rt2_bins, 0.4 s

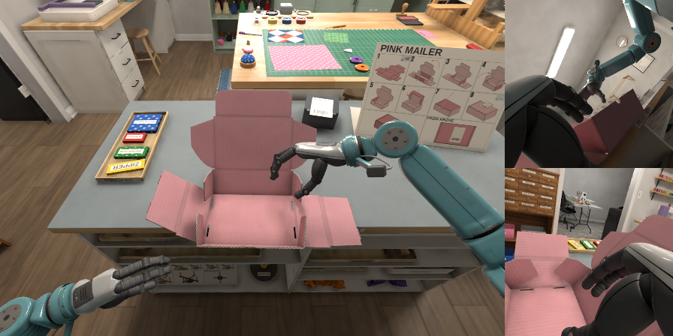R 471 -79 929, -29 50 -82, 61 75 25, 52, tips 15 14 124, 21 81 126, 4 81 125. L 302 198 832, 41 -73 -55, -14 54 -83, 78, tips 15 -1 124, 22 -93 125, 4 -93 125. Base. Head 0 48. Camera 158 0 1331, 67 0 -74, 0 -100 0

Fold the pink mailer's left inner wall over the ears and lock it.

0 131 118 131 157 160 93 111 128 128 128 128 128 128 128 128 128 130 101 131 161 132 118 48 128 128 128 128 128 128 128 128 128 128 128 128 128 128
